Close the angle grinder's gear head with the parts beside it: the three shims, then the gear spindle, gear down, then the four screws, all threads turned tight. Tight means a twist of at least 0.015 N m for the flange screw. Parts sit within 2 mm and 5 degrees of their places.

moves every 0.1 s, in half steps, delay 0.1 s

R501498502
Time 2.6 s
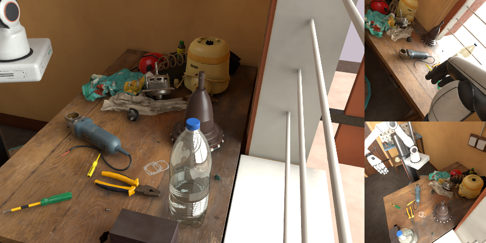C535 R322614454500600499599500515136t521485675i530648677m506649678r482650673l460647646e319517537

Ri499500500m500498500
Ri497500500m500473498r500485502l500497502
Ri494500500m501437479r501441491l502469509
Ri493500499m502425446r502417458l509424494
Rm503448440r503433425l510416454
Rm502480460r502472437l506449436
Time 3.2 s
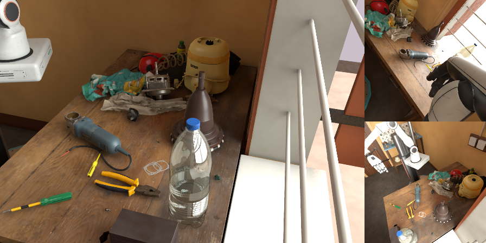C535 R322614454500600499599500514103t521484675i523645677m507571637r484570643l467584648e319517537

Rr501496469l501488453
Rm500499491r501500493l500502480
Rr500500497l501500495
Rr500500498l501500497 B500495500
Rl501501498 B501482500
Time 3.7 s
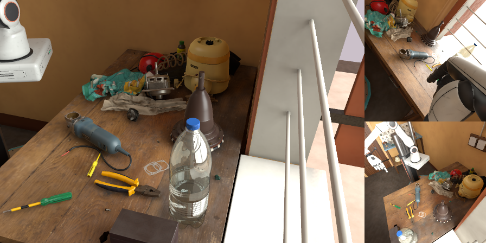C535 R322614454500600499599500514097t521484675i522643678m509562606r486557595l470554587e319517536

B502467500
B503455500
B503451500
B502452500
B501463500
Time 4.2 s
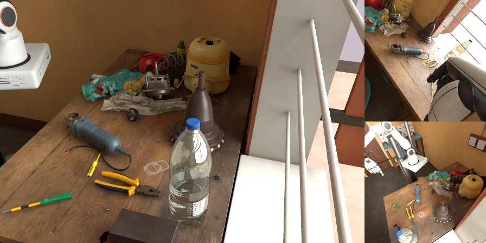C535 R326614433500600499599500514097t521484675i522643678m509562606r486557594l470555585e324517514

B501477500
hold
hold
hold
hold
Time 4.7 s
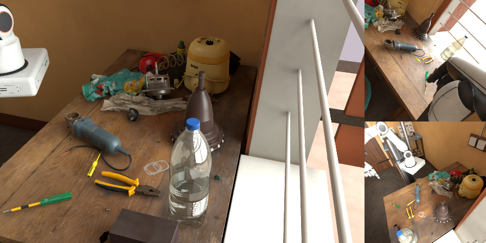C535 R327614426500600499599500515097t521484675i522643678m509562606r486557594l470555585e325517509

hold
hold
hold
R531508507502500500500t500504501i500497500
R563520513504502501500t500510501i500492500
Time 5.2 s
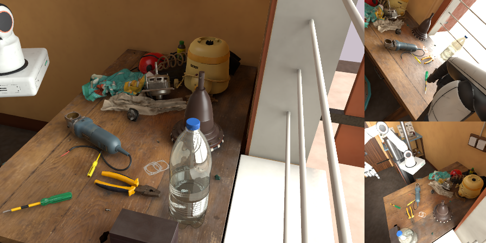C535 R328614425500600499599500514096t521484675i522643678m509562606r486557594l470555585e326517508

R593530515504502501500t500514501i500492499
R612536520504502501500t500513500i500494498
R622540522504502501500t500512500i500492499
R624540523504502499500t500512500i500488500
R625540521504504499500t500513500i500486500
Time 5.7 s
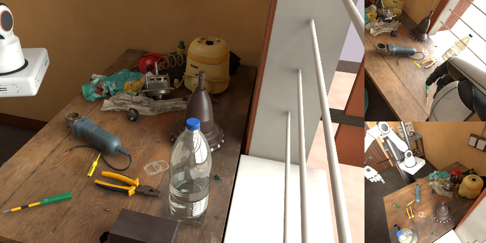C535 R356624430498600506599501513069t522505677i522628678m509562606r486557594l470555585e334516509

R623540520505504497500t500512500i500487498
R622540522503502497500t500510499i500487490
R622542522503502497500t500509494i501487482
R624542523503504497500t500510486
R623540520503504497500t501508484i501497491
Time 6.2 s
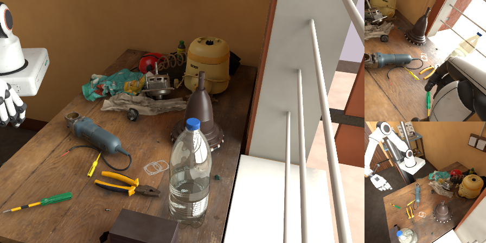C535 R389636435498599512599501510037t522524673i523603663m509562606r486557594l470555585e343518504

R625540521505504497500t500503492i500499496
R623540520505504497500t501504491i500501501
R622542522503504497500t501506493i500499502m500500498r500500499l500500498
R622542522503504495500t500501497i500499498m500500499r500501500l500500499
R623542520503504495500t499499503i500498498
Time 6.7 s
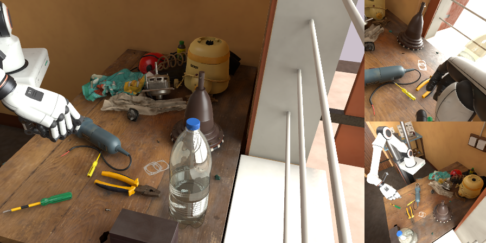C535 R422648441497598518600501507027t523534655i523602659m509562605r486557593l470555584e358526496

R621540520503504497500t500502503i501496498m500500497r500501497l500500498
R621540520503504497500t501500498i500501499m500500501r500500501l500500501
R625542521503504495500r500499501
R623542520503504495500
R623542520503504497500l501500500
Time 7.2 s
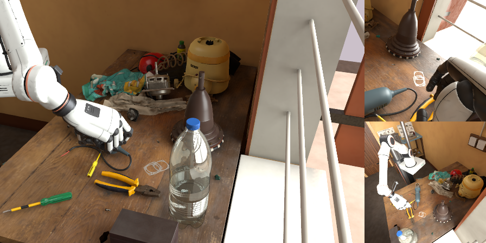C535 R456659447498597524600501505028t523532655i523601656m509561605r486557594l469555585e376539490

R621540520503504497500
R620540522505504495500
R615540518503506495500
R607538517503506495500
R583536515
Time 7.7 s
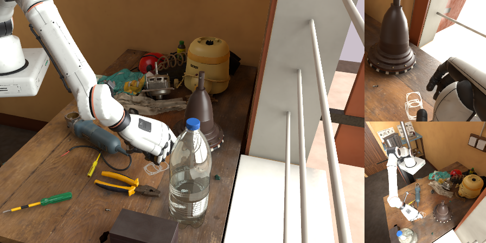C535 R488671452498595530600501502028t523532654i523602656m509562606r486557594l470555585e394559487

R555534511
R526518504499502494500
hold
hold
hold
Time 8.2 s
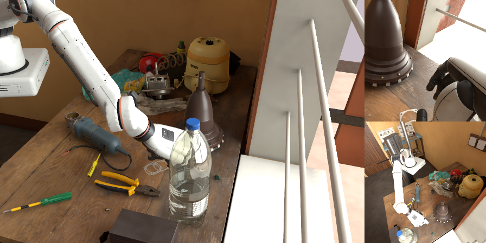C535 R499677454500595531600499501028t523532654i523602656m509562606r486557594l470555585e398566487

hold
hold
R498496501
hold
R498496501
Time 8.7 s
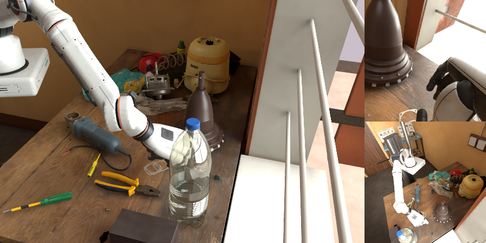C535 R499677454501595531600499501028t523532654i523602656m509562606r486557594l470555585e398566487

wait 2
R504516517
R509534533
R508544528
R503534513
R499520504500500500500
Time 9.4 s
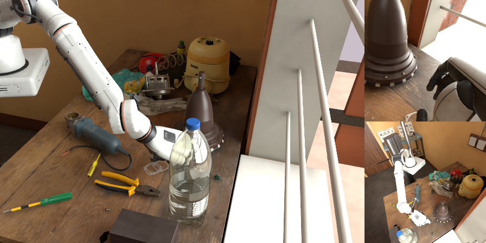C535 R501684458501595531600499501028t524532654i523602656m509562606r486557594l470555585e400570488

hold
R500496502
hold
hold
hold
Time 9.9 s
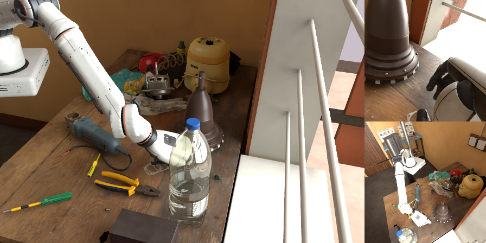C535 R501686459500595531600499501028t524532654i523602656m509562606r486557594l470555585e401570488

R498500501
R498504500
R500508500
R500508500
R498504501
R498502501
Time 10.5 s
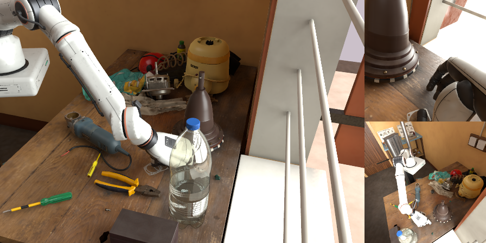C535 R501688458500595531600499501028t524532654i523602656m509562606r486557594l470555585e401572488

R498498501
Ri500500501
Rt499500501
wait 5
Rt499499500
hold
hold
R498496501
R497494503
R495492503
R493492503t501500500
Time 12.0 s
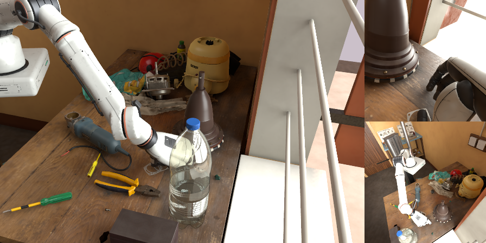C535 R501687459500595531600499501029t523531655i523601657m509562606r486557594l470555585e401571488

R493498503
hold
R498500501
hold
hold
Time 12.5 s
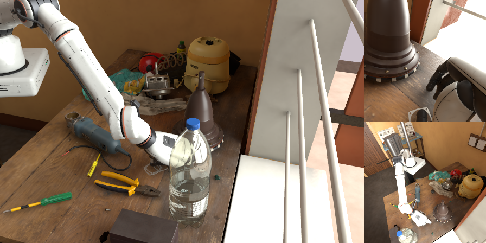C535 R500688459500595531600499501029t523531655i523601657m509562606r486557594l470555585e401571488

R500498502
R500500502
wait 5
R498500501
Rt500501500
hold
Rt499501500
hold
R504498501
R510500500i499500500
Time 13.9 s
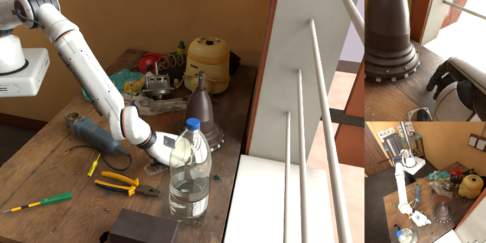C535 R500688459501595531600499501028t523532655i523601656m509562606r486557594l470555585e401571488

R520500503
R526498502
R532498503
R530500503
R524498503
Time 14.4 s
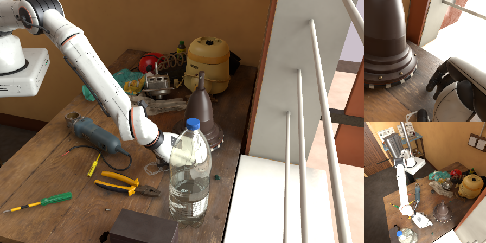C535 R507688459500595531600499501028t523532655i523601656m509562606r486557594l470555585e404578488

R514498501i499501500
hold
Ri499502500
Rt500499500
hold
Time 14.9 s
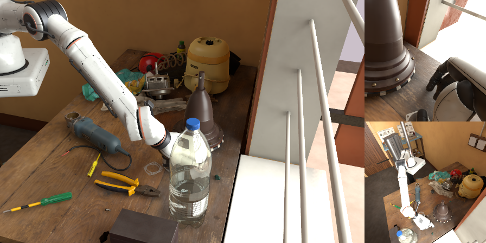C535 R510688459500595531600499501028t523532654i523602656m509562606r486557594l470555585e405580489

R498496501
R492488500498490500500
R485480501494476499500i500499500
R475482500492460498500
R465490500490448498500
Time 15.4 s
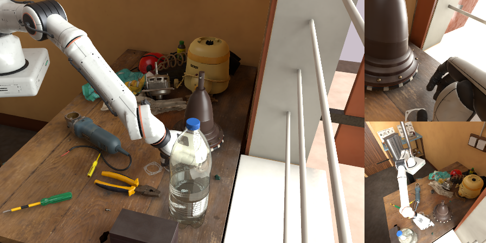C535 R507685459496596527598499519029t523531654i523602656m509562606r486557594l470555585e404581488

R463494500490446498500
R465494500492450498500
R471496501494458499500
R477496501496468499500
R485496503498482500500
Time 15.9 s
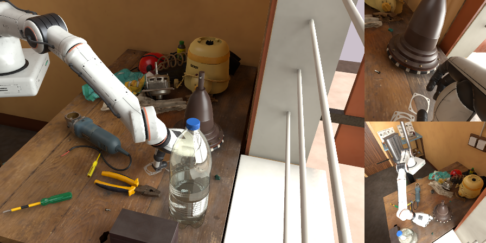C535 R499685457491598515582499557029t523531654i523601656m509562606r486557594l470555585e404590486

hold
hold
hold
hold
hold
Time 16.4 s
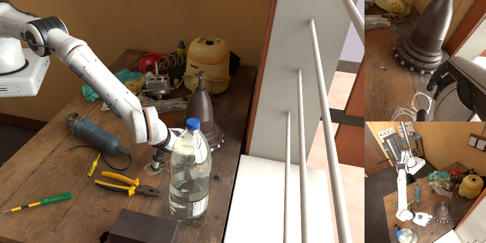C535 R498685458490598515581499559029t523531654i523601656m509562606r486557594l470555585e404591486

hold
hold
R497508505500502500500
R494518507500504500500
R495514505
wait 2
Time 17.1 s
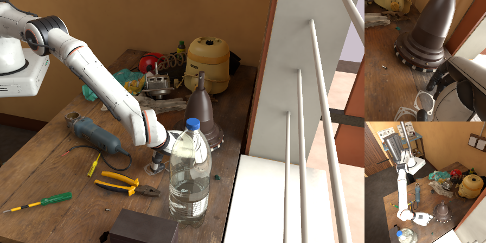C535 R498688458490598515582499558029t523531654i523601656m509562606r486557594l470555585e404590486

hold
hold
R500500502
R500502502
R498504501
R498502501
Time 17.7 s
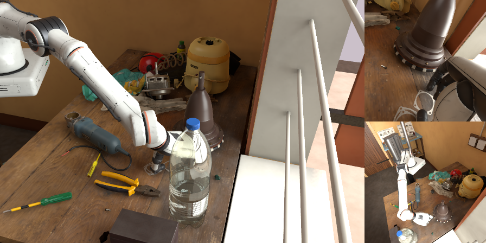C535 R498688458490598515582499558029t523531654i523601656m509562606r486557594l470555585e405591486

hold
Rt500501501
R498502501
Ri500500501
hold
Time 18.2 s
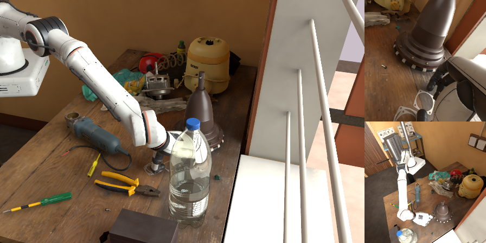C535 R498688458490598515582499558028t523532654i523601656m509562606r486557594l470555585e405591486

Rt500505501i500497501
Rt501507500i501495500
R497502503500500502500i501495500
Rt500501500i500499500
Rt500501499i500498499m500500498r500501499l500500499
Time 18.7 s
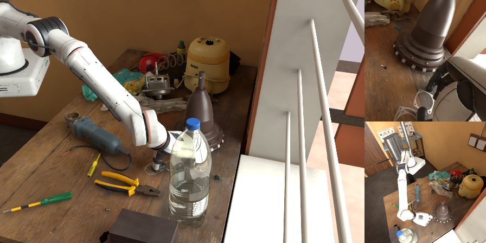C535 R498688458489598515582500558023t524536655i524598656m509562606r486557594l470555585e405591486

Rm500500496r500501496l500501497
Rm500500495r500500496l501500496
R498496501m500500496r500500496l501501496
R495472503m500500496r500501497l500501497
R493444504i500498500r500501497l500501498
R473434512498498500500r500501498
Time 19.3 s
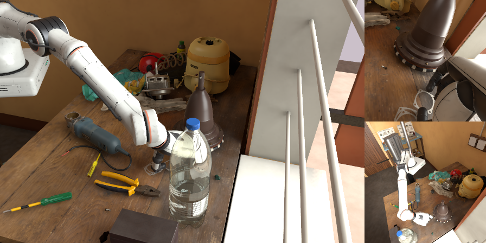C535 R498685459489598515582500558022t524536654i524598656m509562598r486558588l470557579e404586486

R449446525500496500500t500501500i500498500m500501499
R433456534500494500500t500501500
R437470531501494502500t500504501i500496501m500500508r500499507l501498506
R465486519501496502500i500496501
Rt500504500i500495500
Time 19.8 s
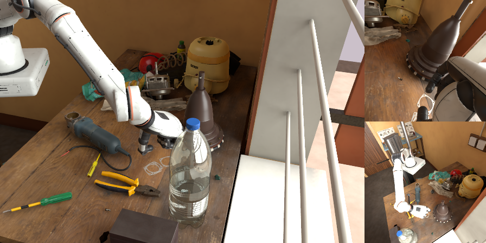C535 R484673465490599514580500560017t524539655i524594657m509562602r486557591l470555582e398562490

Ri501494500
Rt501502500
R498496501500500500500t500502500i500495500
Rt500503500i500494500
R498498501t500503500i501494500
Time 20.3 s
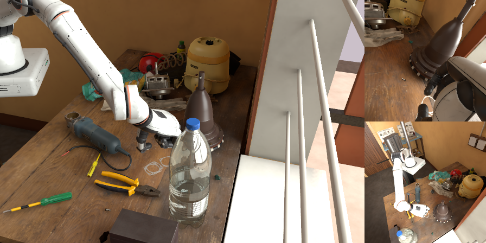C535 R484673465489598514579500561010t524543655i525587657m509562605r486557593l470555584e398563490

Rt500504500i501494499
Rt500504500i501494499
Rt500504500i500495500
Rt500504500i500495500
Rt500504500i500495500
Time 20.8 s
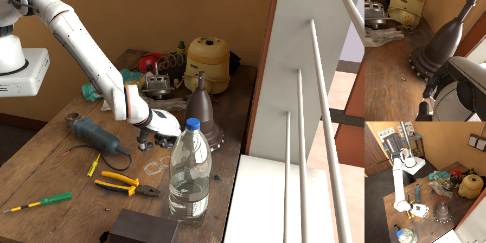C535 R484674465489598514579500561000t524549655i526578657m509562605r486557593l470555584e398563490

Rt500504500
R498494501t500500499i499506500
R498480501t500493500i499513499
R498462501t500487501i499515499m499500500
R498452501t499484502i499516500
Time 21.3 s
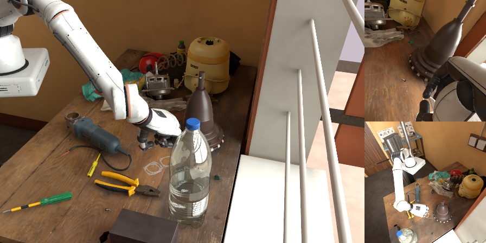C535 R484671465489598514579500561004t524548655i526585656m509562605r486557593l470555585e397561490

R498454501t499486500i498514500
R498470501t499492499m501500500
hold
hold
hold
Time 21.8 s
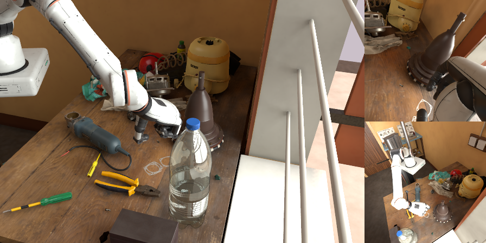C535 R484663465489598514579500561028t523532655i524601656m509562605r486557593l470555585e396558491

B499500500
B491501500
B477503500
B463505500
B452506500
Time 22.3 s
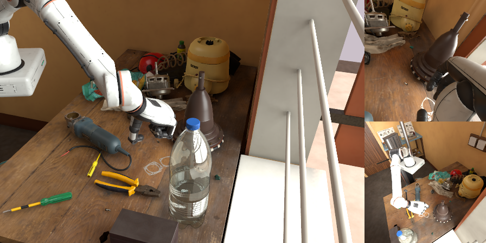C535 R475664465488598514579501561028t523532655i524601656m509562605r486557593l470555585e387557491

B446507500
B447507500
B454506500
B464505500
B480503500
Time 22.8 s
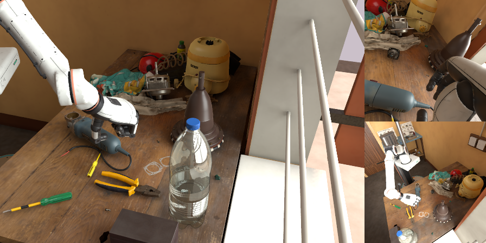C535 R448663464489598514579500561028t523532655i524601656m509562605r486557593l470555585e361558491

hold
hold
hold
hold
hold
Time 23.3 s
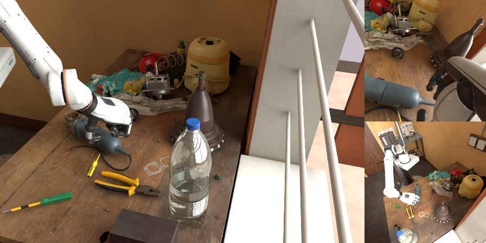C535 R447664464489598514579500561028t523532655i524601656m509562605r486557593l470555585e359558491

R506478501499510498500
R516462502497520497500
R531470501491538496500
R543494502489554495500
R549506503487560495500
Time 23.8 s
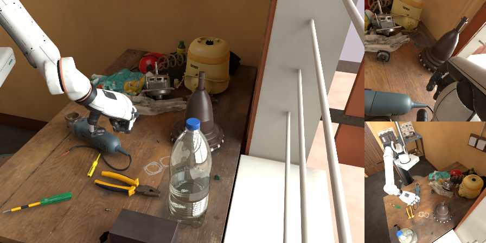C535 R454659464494599512593501537028t523532655i523601656m509562605r486557593l470555585e357549496

R551508502485562494500
R547508501486558497500
R543508502488552497500
R537506500490544498500
R533504501492538498500
